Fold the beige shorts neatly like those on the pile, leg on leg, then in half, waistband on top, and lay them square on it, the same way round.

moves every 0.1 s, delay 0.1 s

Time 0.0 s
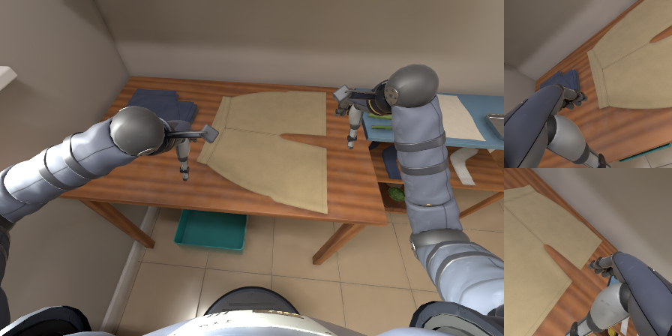C556 R563606355500600500500500600096t515488623i521606624m504606625r487607622l472604602e592612280 L462611336500600500500500400096t515512623i521394624m504394625r487393622l472396602e388587286

hold
B500500496
B502500487
B503500474
R502501500 L502500501 B505500461
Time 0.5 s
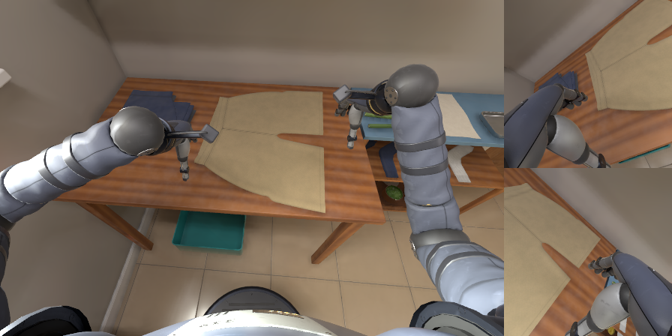C556 R563606355500600500500500600096t515488623i521606624m504606625r487607622l472604602e593612280 L462611336500600500500500400096t515512623i521394624m504394625r487393622l472396602e389587287

B506500450
R502500500 B507500440
B508499433
B509499429
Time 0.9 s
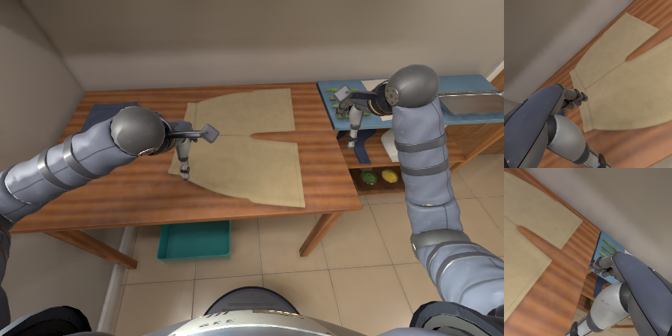C556 R563606355500600500500500600096t515488623i521606624m504606625r487607622l472604602e593612279 L462611336500600500500500400096t515512623i521394624m504394625r487393622l472396602e388587287

R501500500 L501500500 B509499427
B509499427
B509499428
B508499432
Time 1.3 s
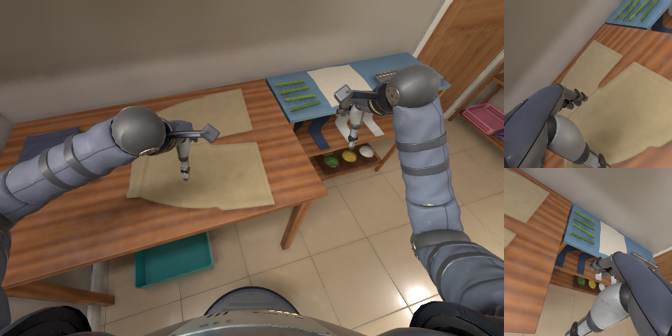C556 R563606355500600500500500600096t515488623i521606624m504606625r487607622l472604602e593612279 L462611336500600500500500400096t515512623i521394624m504394625r487393622l472396602e388587287

B507499439
B506500448
B505500458
B504500469
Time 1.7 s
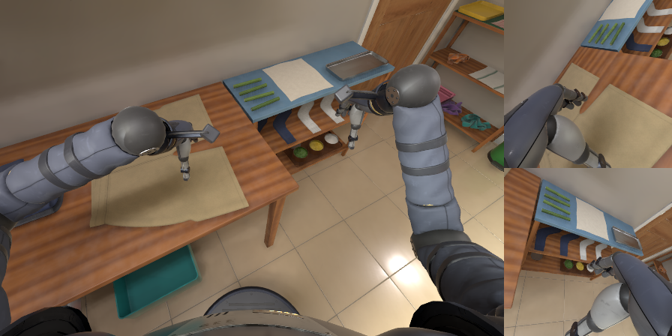C556 R563606355500600500500500600096t515488623i521606624m504606625r487607622l472604602e591612280 L462611336500600500500500400096t515512623i521394624m504394625r487393622l472396602e387587285

R498500500 B503500482
L498500499 B503500494
R498499500 B510500500
B523500501
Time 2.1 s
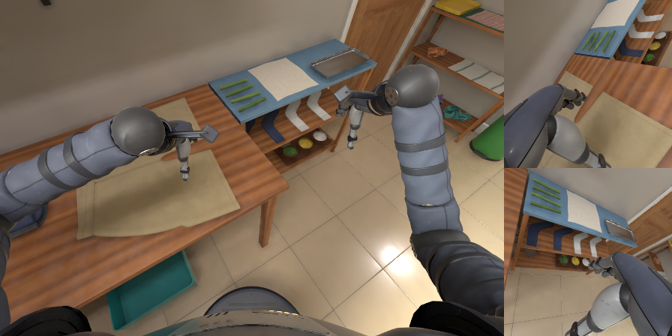C556 R563606355500600500500500600096t515488623i521606624m504606625r487607622l472604602e592612279 L462611336500600500500500400096t515512623i521394624m504394625r487393622l472396602e388587286

L500501503 B538500501
B549500501
B555500501
B557500501
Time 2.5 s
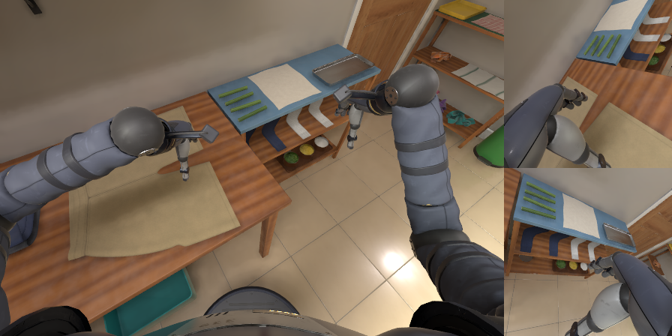C556 R563606355500600500500500600096t515488623i521606624m504606625r487607622l472604602e592612276 L462611336500600500500500400096t515512623i521394624m504394625r487393622l472396602e388587283

B555500500
B548500500
B537500500
B524500500
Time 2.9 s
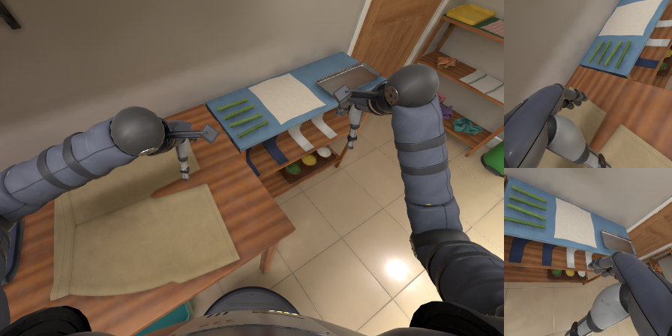C556 R563607355500600499500501600096t515488623i521606624m504606625r487607622l472604602e592612278 L462611335500600499500499400096t515512623i521394624m504394625r487393622l472396602e388586285

B510500501
B502500506
B501500517
B503500529
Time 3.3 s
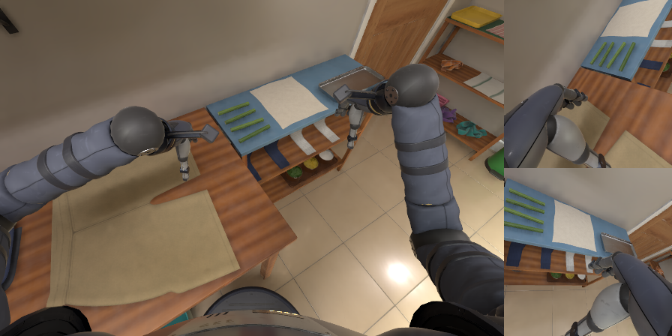C556 R563606355500600500500500600096t515488623i521606624m504606625r487607622l472604602e592612280 L462611336500600500500500400096t515512623i521394624m504394625r487393622l472396602e388587288

R498502503 L498501503 B504500541
B506500551
R498500500 L498500499 B507500560
B507500566
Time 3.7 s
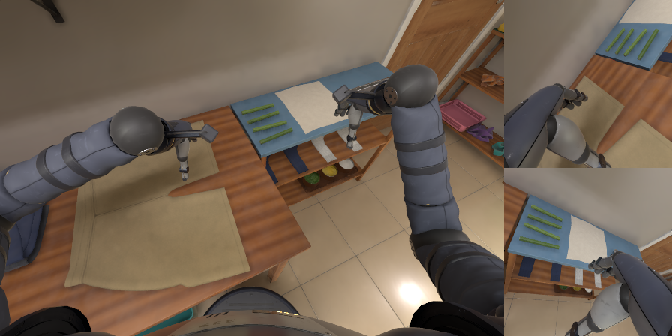C556 R563607355500600500500500600096t515488623i521606624m504606625r487607622l472604602e593612277 L461611336500600500500500400096t515512623i521394624m504394625r487393622l472396602e389586288

R499499499 B508501571
R499499500 B508501575
B508501576
B508501574
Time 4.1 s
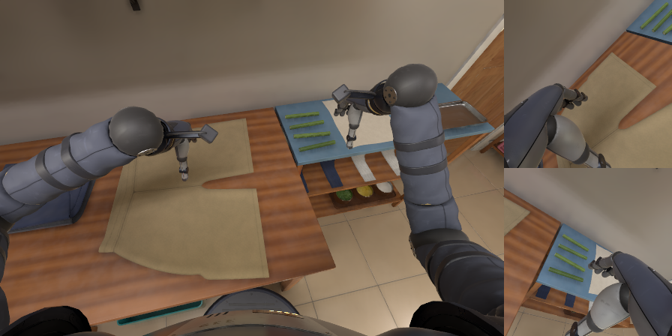C556 R562606355500600500500500600096t515488623i521606624m504606625r487607622l472604602e594612276 L461611335500600500500500400096t515512623i521394624m504394625r487393622l472396602e390586289

B508501571
B508500567
B507500561
B506500552
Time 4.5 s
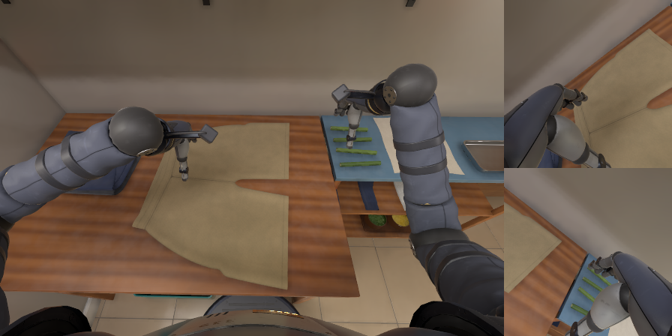C556 R562606355500600500500500600096t515488623i521606624m504606625r487607622l472604602e592612280 L461611335500600500500500400096t515512623i521394624m504394625r487393622l472396602e388586286

B505500542
R501500499 B503500531
R502500499 B502500520
L502499500
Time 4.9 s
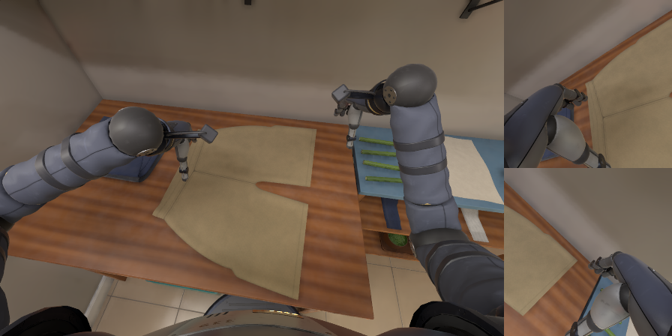C556 R563606355500600500500500600096t515488623i521606624m504606625r487607622l472604602e593612279 L462611335500600500500500400096t515512623i521394624m504394625r487393622l472396602e389586287

R502500499
hold
hold
hold
